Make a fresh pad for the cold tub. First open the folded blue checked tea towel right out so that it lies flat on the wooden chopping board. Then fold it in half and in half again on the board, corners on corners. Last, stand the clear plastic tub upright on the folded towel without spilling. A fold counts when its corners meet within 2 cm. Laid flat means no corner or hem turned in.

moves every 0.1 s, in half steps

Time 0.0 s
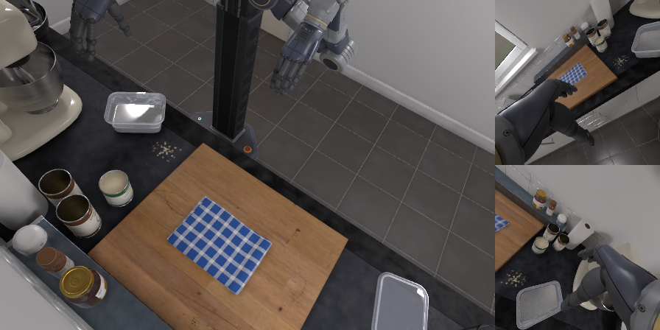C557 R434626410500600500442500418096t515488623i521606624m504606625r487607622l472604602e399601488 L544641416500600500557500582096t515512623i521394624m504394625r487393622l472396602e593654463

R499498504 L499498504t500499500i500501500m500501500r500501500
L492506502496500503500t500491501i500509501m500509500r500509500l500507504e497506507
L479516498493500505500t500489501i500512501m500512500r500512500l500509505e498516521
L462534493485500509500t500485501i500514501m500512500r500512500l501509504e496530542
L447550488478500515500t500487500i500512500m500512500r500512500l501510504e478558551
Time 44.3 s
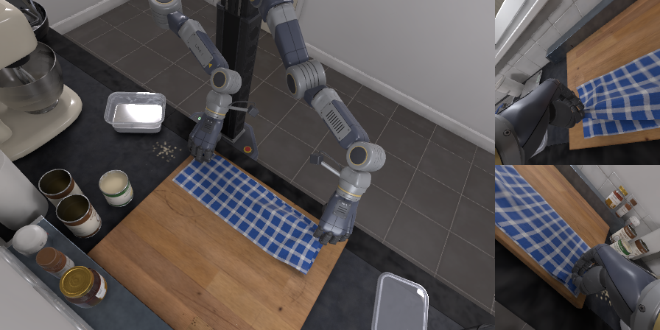C557 R495702387498600496459496409000t516544620i521556623m504559623r488558621l472559609e457638474 L571691324499600495539505592000t515461624i521447626m504449625r487453622l473451610e560648423

Rt499495502i500501501r500498500
Rt499495502r500498500l501498500
Rt500495502i500501501r500498500l501498500
Rr500498500
Rt500497501
Rt500497501i500501500l500499500
Rt499495502i500503501m500502501r500507500l500506500
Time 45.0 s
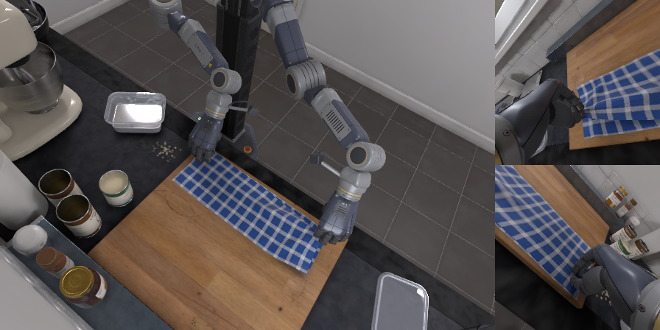C557 R495702387498600496459496409006t515537623i521558625m504559625r488554621l473556609e457638474 L571691324499600495539505592000t515461624i521447626m504449625r487453622l473451610e560648423

R499496504t499485502i500512501m500510501r500511500l498514500
R499494504t499481501i500513501m500511501r500516500l500512500
R499494504502498498500t500481500i500510500m500509500r500510500l500509500
R499494504504494497500t500487499r500507500l501506500
R499494504502492500500t500498500
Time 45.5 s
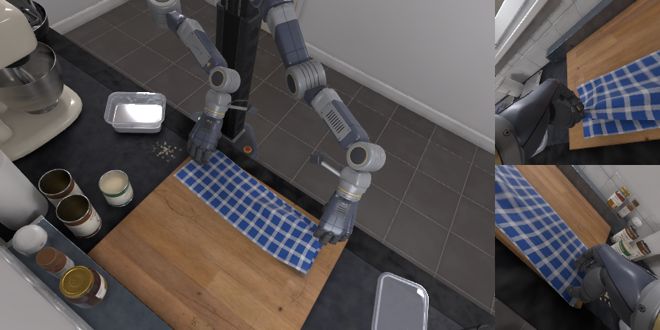C557 R495701387499600498461498408039t515516624i521571626m504570625r488570621l472571610e456638474 L571691324499600495539505592000t515461624i521447626m504449625r487453622l473451610e560648423

R499496504t500505500
R499500504t500507500
R499502504
R499504506
R499506504
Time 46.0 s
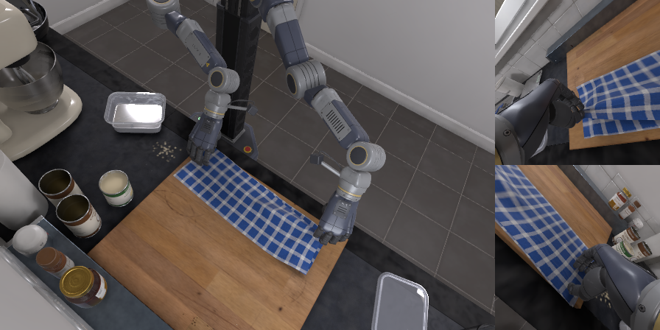C557 R495702387499600498463497407033t515522624i521571626m504571625r488571621l473573610e455638474 L571691324499600495539505592000t515461624i521447626m504449625r487453622l473451610e560648423

R499504504
hold
Rt501501500
hold
Ri500498500m500499500
R498502502t501504501i500494500m500495500r500495500l500496500
R496502501t500504500i500494500
R496502499t500505500i500494500m500495500l500496500
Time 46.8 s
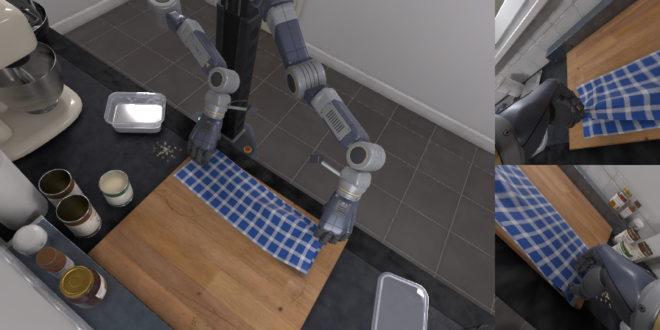C557 R495702387499600498463498407029t515523625i521568626m504568625r488569621l472571610e456638474 L571691325499600495539505592000t515461624i521447626m504449625r487453622l473451610e560648423

R496504499t500506500m500496500r500496500l500495500
R496504499
Rt501505500
R496504501t501506499i500495499m500498500r500492500l500492500
Rt501504500i500500499m500499500r500499500l500500499
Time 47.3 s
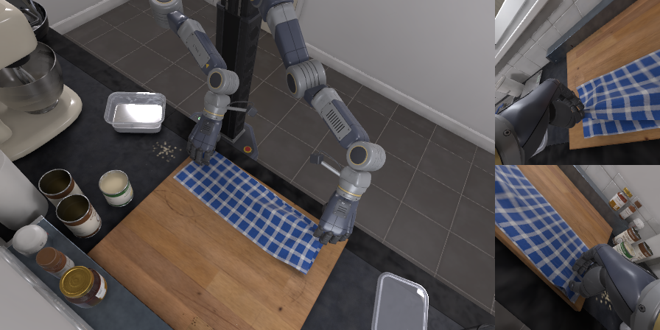C557 R495702386499600498463498407019t514528625i521562626m504563625r488563622l472564610e458638474 L571691325499600495539505592000t515461624i521447626m504449625r487453622l473451610e560648423

Rt501503500
Rt501502500i500502500m500501500l500504500
Ri500502501r500502500l500502500
R497504505500498500500t501493500i500508501m500509500r500509500l500508500
R499504504502494500500t501492499i500508500m500508500
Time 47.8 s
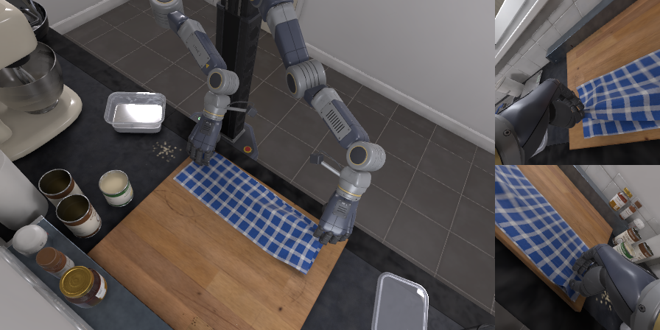C557 R495702385499600498463498407017t514530625i521563625m504563625r488563621l472566609e457638474 L571691325499600495539505592000t515461624i521447626m504449625r487453622l473451610e560648423

R499504504504492499500t501490499
R501502506504492499500t501491500
R501502506504492497500t501492500
R501502506504490497500t500494501
R501502506504490499500m500502501
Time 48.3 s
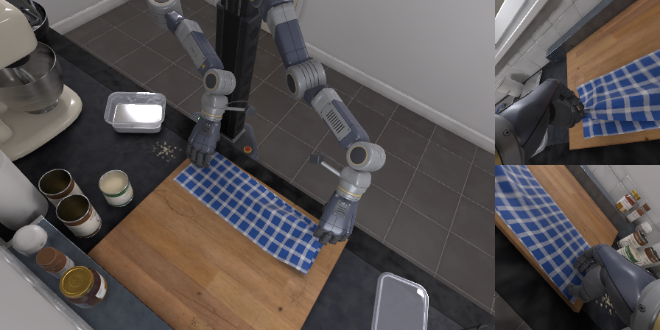C557 R495702385500600501470501405033t516521623i521570625m504569625r488571621l472573609e456638474 L571691325499600495539505592000t515461624i521447626m504449625r487453622l473451610e560648423

R503502505504490499500t500499500m500501500r500497500l500497500
Rt500508499i500497500m500499500r500494500l500495500
Rt500516498i500493499m500497500
R499502506500498498500t501518496i500492498m500496499
Rt501513497i500493498m500496499r500497500l500497500
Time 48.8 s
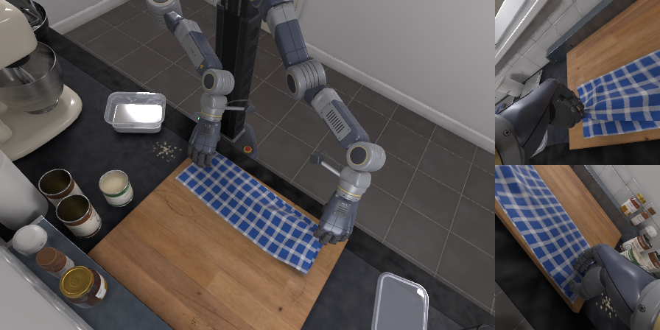C557 R496702385501600503475503403023t516529623i521567625m504568625r488566621l472568609e455638474 L571691324499600495539505592000t515461624i521447626m504449625r487453622l473451610e560648423

Rt500504500i500496500m500497500r500496500l500496500
Rt499496502i500501501m500499501
Rt499493502r500497500l500497500
Rt499495502i500501501m500499501r500497500l500497500
Rt499496501i500501501
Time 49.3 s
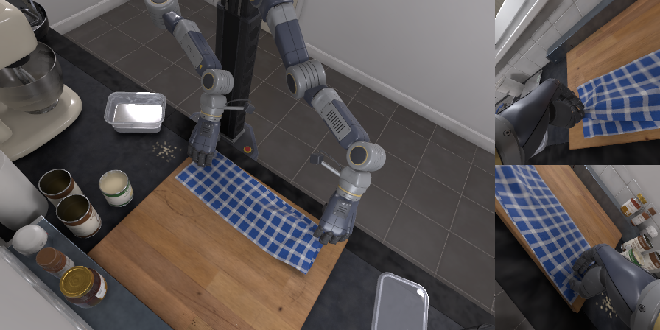C557 R496703386501600503476503403016t516532623i521563624m504565624r488562621l472564609e455638474 L571691325499600495539505592000t515461624i521447626m504449625r487453622l473451610e560648423

hold
Rt500501500i500499500m500498500r500498500l501498500
Rt501507498i500497499m500497499
Rt501514496i500493498m500495499
Rt501516495i500492498m500495499
Rr500499500l500499500
R499498504i500495499m500497500r500498500l500498500
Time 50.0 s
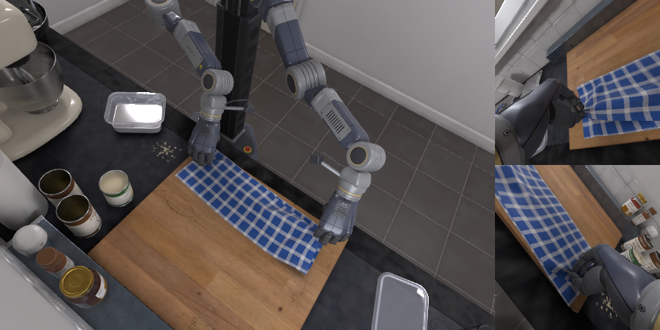C557 R496703386501600503476503403001t516542620i521557623m504559624r488558621l473560609e455638474 L571691324499600495539505592000t515461624i521447626m504449625r487453622l473451610e560648423

R498496502t501507498m500496500
Ri500494498m500496499r500498500l500498500
Rt501509497m500496499r500498500l500498500
Ri499493498m500496499r500498500l500498500
Rr500498500l500498500
Rt501510497i499492498m500496499
Rm501495499r500498500l500498500
Ri500492497
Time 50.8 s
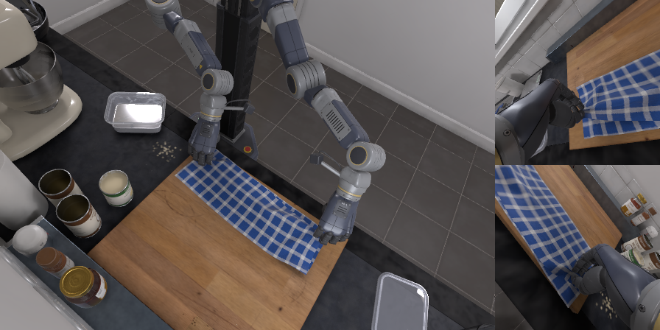C557 R496702385501600503476503403000t516542622i520557625m504557625r488553622l473555609e455638474 L571691324499600495539505592000t515461624i521447626m504449625r487453622l473451610e560648423

R497498505t501512496i500491497m501494498r500498500l500498500
Ri500490497
hold
Rr500499500l500499500
Rt501513495i499489496m500494497r500499500
Rt501516493i499488495m500493497
R499498504t502520491i499486494m500492496r500499500l500499500
Ri499485494
R499496504t502521490m500491496
R499494504
R496484503498502502500e508486498
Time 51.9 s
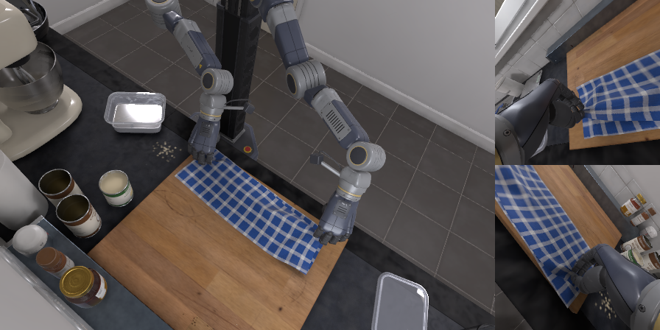C557 R495702385501600503475503403000t516542622i521557625m504555625r488550622l472552609e455638474 L571691324499600495539505592000t515461624i521447626m504449625r487453622l473451610e560648423

R494474499496506503500r500499500e506480499
R493460497494508501500t502521490i499484493l500499500
R491454496492510502500
R491458496492510502500
R494472499494506501500i500484494
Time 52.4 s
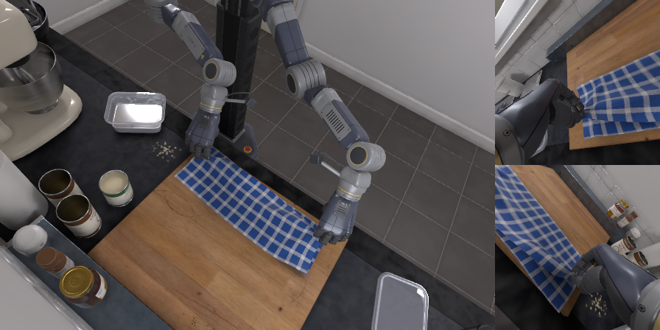C557 R494692383499600497468497405000t516542622i520557625m503555625r488550622l472551609e454633473 L571691324499600495539505592000t515461624i521447626m504449625r487453622l473451610e560648423

R496484501
R499494504500502500500
Rt502522490m501491496
Ri499484493
hold
Ri498483493r500499500
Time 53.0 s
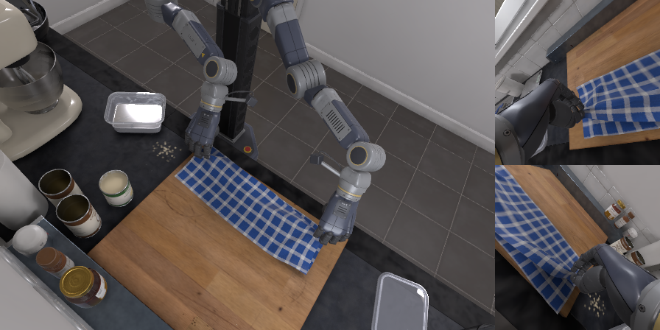C557 R494691383499600497467497406000t517542623i523556626m504555626r488550622l472551609e454632473 L571691324499600495539505592000t515461624i521447626m504449625r487453622l473451610e560648423

hold
hold
hold
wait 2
R495480505496498501500 L496478503496500503500
R493458504491498504500 L494456501493498504500
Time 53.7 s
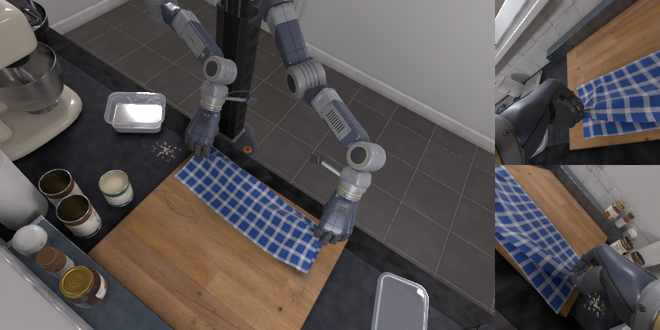C557 R494691383499600497467497406000t516542623i520557626m504555626r488549622l472551609e453632472 L571690324499600495539505592000t515461624i521447626m504449625r487453622l473451610e560648423

R488430500487498505500 L494430499487496505500
R485410499483498506500 L491412498483496507500
R483398497481498506500e468454494 L491398496481496508500e510490500
R485394495479498506500e471448498 L489394494481496508500
R482394489479498506500 L487394488481496508500
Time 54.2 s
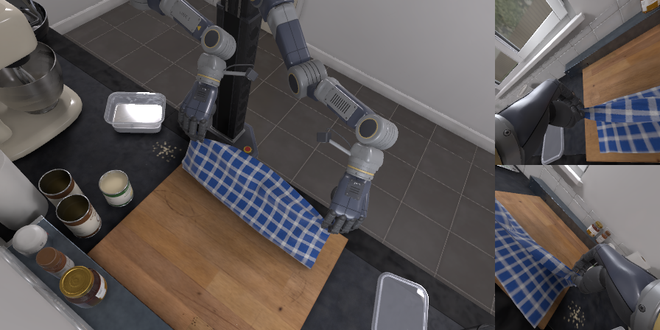C557 R490666380494598480470479407000t516542623i520557626m504555626r488549622l472551609e443621471 L569666322493598479535522591000t515461624i521447626m504449625r487453622l473451610e562648424

R479398486479496506500 L483396485482496510500
R474400483481492506500 L478400480481492508500
R471402477481490506500 L477402476479488506500
R468404474480488504500m501491496e476464505 L474402473478486504500
R465406470478488504500e478466504 L471404469478486504500
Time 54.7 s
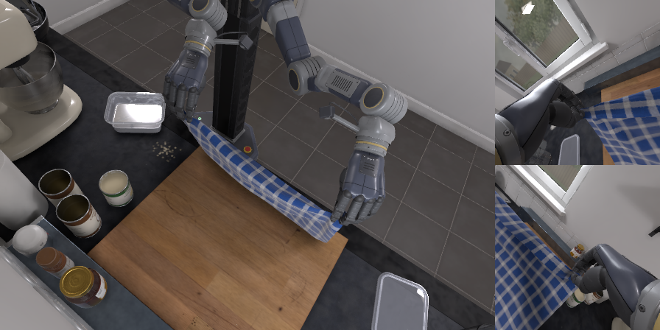C557 R484642374491593463477462410000t516542622i520557626m504555626r488549622l472551609e435612472 L564642315489592463526539588000t515461624i521447626m504449625r487453622l473451610e559642420

R464410464478488504500l500499500e485470505 L469410466481486506500
R463418460480488504500 L466416462481486506500
R456436452478488502500 L460434453480486504500
R450456443476488503500 L452456442478486502500
R442482434476490503500 L446480433480488502500
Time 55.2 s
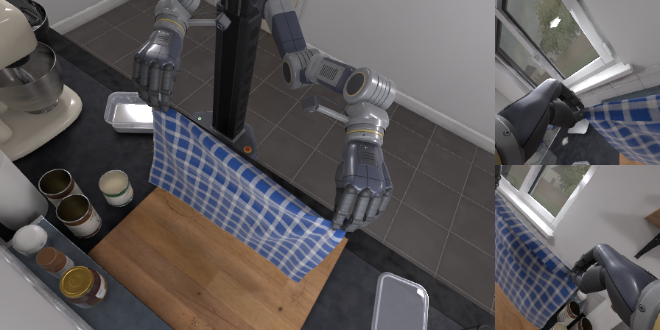C557 R472620359493582443490443419000t516542622i520557626m504555626r488549622l472550609e431607473 L553619300492582444512557581000t515461624i521447626m504449625r487453622l473451610e552633415

R441498428476490501500 L443498430480488502500
R451512438478492500500 L453512440480490502500
R465522456480496500500 L467522458482494500500
R481532475486498501500 L482532481486496501500
R493540495e510518498 L494542501492498500500
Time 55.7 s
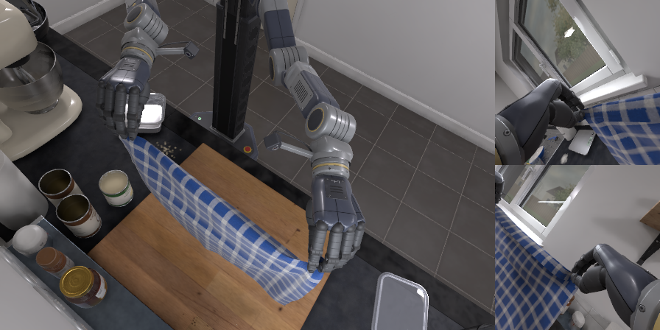C557 R460623343496571430495429429000t516542622i520557626m504555626r488549622l472550609e435614472 L542623285495572431505569572000t515461624i521447626m504449625r487453622l473451610e543630412

R510552520510500500500 L513554524508500498500
R525562542524500499500 L529562545522500500500
R536568556530504498500 L538568558528504498500
R541572561530506498500 L541572561528510496500
R543574561528510496500 L543572561526514497500
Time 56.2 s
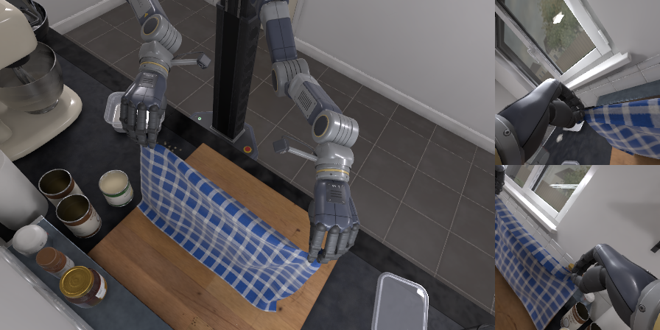C557 R466639351496581442493442419000t516542622i520557626m504555626r488549622l472550609e431618472 L548639294495582443508557582000t515461624i521447626m504449625r487453622l473451610e548643417

R543574561526514497500e515514495 L543572561524516497500
R545574562524516497500e522512498 L543572561524518495500
R543574563524516495500e526518497 L543572561524518495500
R543576563524516495500e534524495 L541572561524518495500
R543574561524516495500e538520496 L540572559524518495500
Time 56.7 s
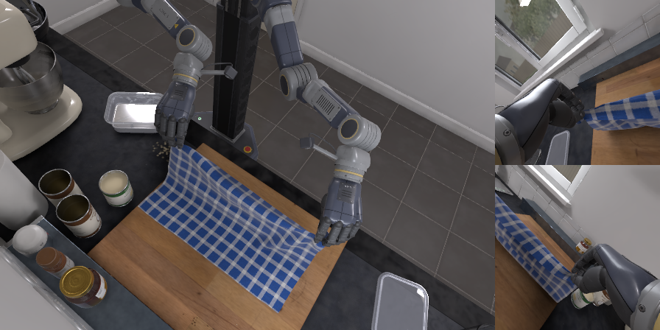C557 R479662370493593465478464409000t516542623i520557626m504555626r488549622l472550609e435623471 L561662312491594466525535590000t515461624i521447626m504449625r487453622l473451610e556651422

R541576561524514495500 L540576559521518494500
R540574559521516494500 L540576559521518492500
R540576559521516492500 L540576559521518492500
R540576559519516492500 L538572558519518492500
R536572556519516494500 L536570556519518492500
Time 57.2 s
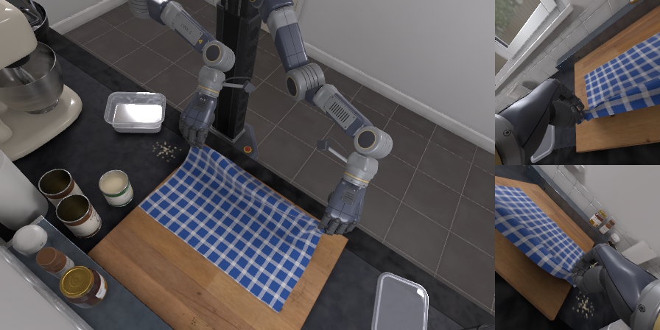C557 R490684386495599485463485408000t516542623i520557626m504555626r488549622l472550609e444631472 L573684328494599486542516590000t515461624i521447626m504449625r487453622l473451610e562655427

R533566551517514494500 L533564551517516493500
R524556538515508493500 L524552538513510493500
R515546525511504496500e526514505 L513544524511504494500
R507536517509502496500 L507536515509502494500
R504528511505500497500 L504528511505500497500
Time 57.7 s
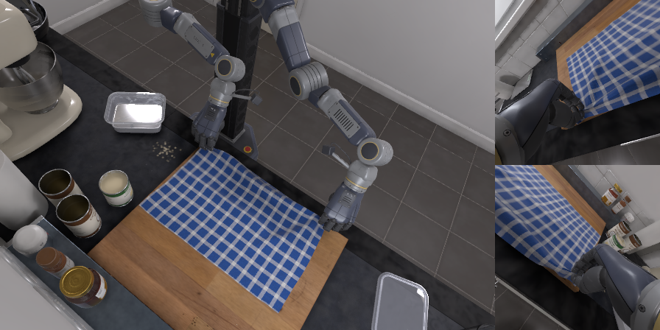C557 R497698395499600499456498410000t516542623i520557626m504555626r488549622l472550609e450637473 L579699337499600498550502587000t515461624i521447626m504449625r487453622l473451610e564655429

R501518506504500497500 L502514508504500497500
R501504504
hold
L499498504
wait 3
R500498502 L498498502
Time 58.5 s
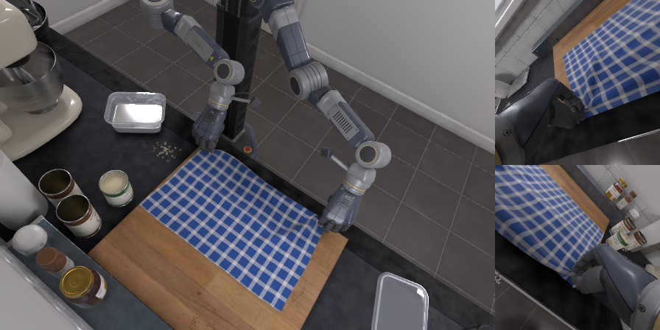C557 R497701395500600500456500410000t516542623i520557626m504555626r488549622l472550609e451638473 L579701337500600500550500587000t515461624i521447626m504449625r487453622l473451610e564654428

hold
hold
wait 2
Rt502519491i500486494m500493496r500502500l500502501 L503496504t502484494i499511496m500503498r500498500l499498500
Rt500505497i500496497m500501498r499509501l499508501 L507498503t501496498i500500499m500494500r500492500l499492501
Rt499489501i501508499m500511499r500516501l499514501 L509498502t500510500i500486501m500487500r500482501l498479501
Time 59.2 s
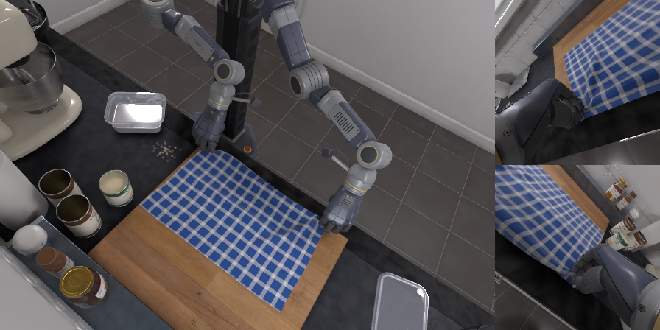C557 R497701395500600500456500410000t516542623i521557626m504555626r488549622l472551609e451638473 L580701337500600500550500587000t515461624i521447626m504449625r487452622l472450610e564653428

Rt499483502i500512500m500513500r500520501l500516500 L509496502t500515501i500487500m500487500r499480500l500478500
Rt499480503i500514501m500513500r501513499 Lt500517501i500485499m500486500r500486500l501486499
Rt499489502i500508501m500506501r500507499l501507499 Lt500509501i500493499m500492501r500492499
Rt500496500i500502500m500502500l501505499 L499498504t500503500l501499499
R499494504 L499496504m500499500
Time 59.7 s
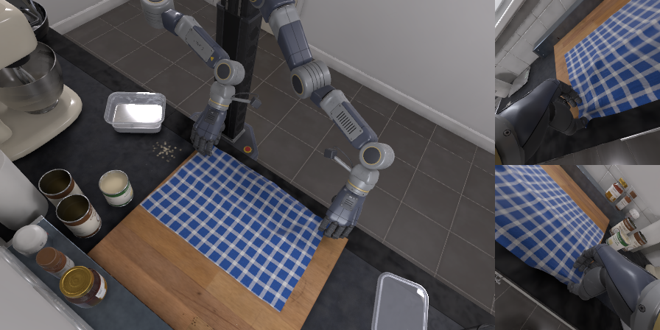C557 R497701395500600500456500410031t515524625i521570626m504570626r487570622l472570609e451638473 L581701336500600500550500587031t515476625i521430625m504431626r487431621l472429609e565652427

R502482508 L501482506
R502468510 L500468508
R495460505 L489460508
R487460495 L473460507e501508506
R476466480 L445464503
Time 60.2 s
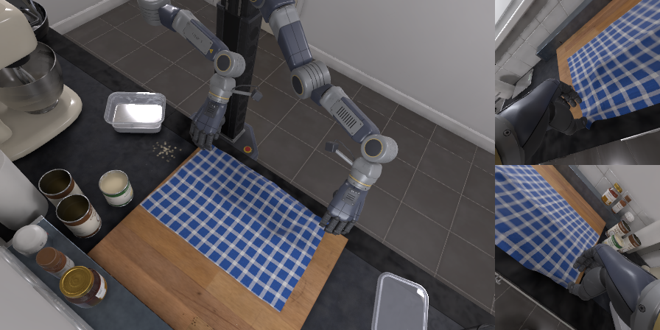C557 R496693395500600500456500410030t515524624i521569625m504570625r487570622l473572609e449635473 L579693337500600500550500587031t515476624i521430625m504431625r487430621l472428609e565653428

R470476471498496500500 L424472497498498500500
R472492473492484502500 L420490489493488504500
R476506480486474503500 L426506486489478504500
R479518486484470503500e450512504 L430520486485472505500
R481522487484470501500 L431524481483470506500
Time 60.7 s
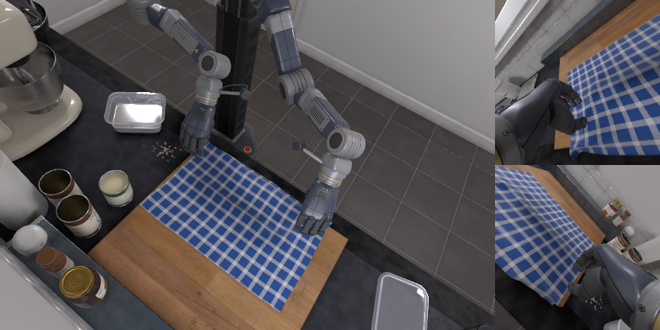C557 R490692387499600492471492405030t515524624i521569625m504570625r487570622l473572609e440635472 L559693333498600492537508593031t515476624i521430625m504431625r487430621l472428609e557666433

R482524489484470501500 L431526481482470504500
R479524488484468503500 L431526479484470503500
R479526486484468503500 L431528479485470505500
R479524486486470501500 L435526480483470506500
R482522489486472501500 L448520486486476503500
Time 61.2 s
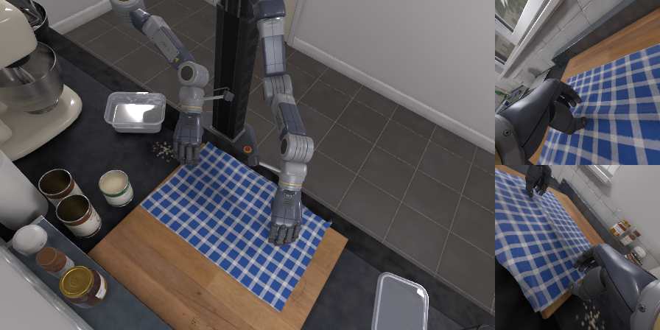C557 R484699383501598478500478402030t515524624i521569625m504570625r487570622l473572609e429641475 L541700326498597476509524597031t515476624i521430625m504431625r487430621l472428609e545677439

R484518493486476501500 L464512493490484502500
R491510498492486502500 L481506498
hold
R498506498500500500500
Rt498498501 L500506502500500500500
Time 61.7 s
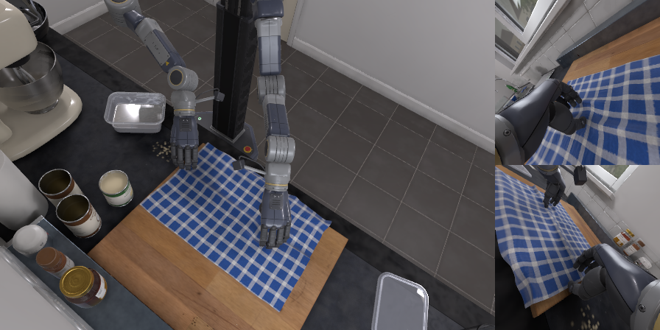C557 R483701381503596472512472405029t516526624i521569625m504570625r487570622l473572609e425643477 L536701325499596472502528596030t514475624i521430625m504431625r487430621l472428609e541678440

Lt502501500
hold
R496504503t498497501 L500504502
R496492501e499488496 L500490502t503502501
R496476501t498496501 L500476502
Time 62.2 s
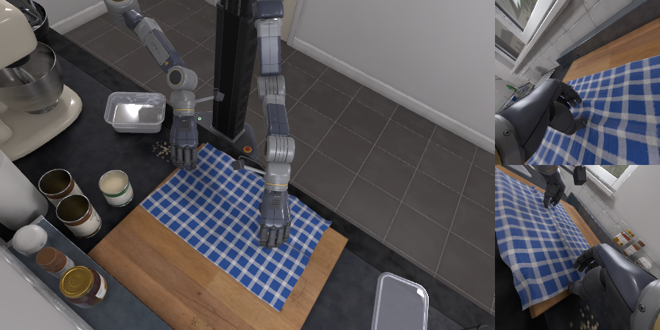C557 R482700381503596473512473405030t514524625i521569625m504570625r487570622l473572609e425642477 L536700325500596472502528596031t516476624i521430625m504431625r487430621l472428609e541678440

R498464502 L500464502t501500501
R501464506t501500500 L501462506t499499500
R501476506t501501499 L501476506
L501490504
hold
